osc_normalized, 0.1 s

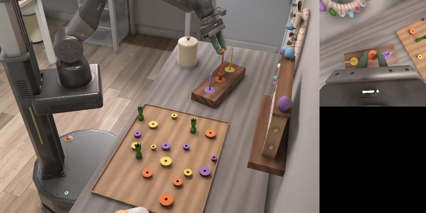R 698 -126 215, 35 -46 -82, -79 -61 0, 27. Base. Camera 229 -1293 934, 13 76 -64, 98 -18 -1

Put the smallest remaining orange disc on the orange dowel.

[0.020, 0.023, -0.030, -0.006, 0.005, 0.024, 0.98, 0.000, 0.000, 0.000]
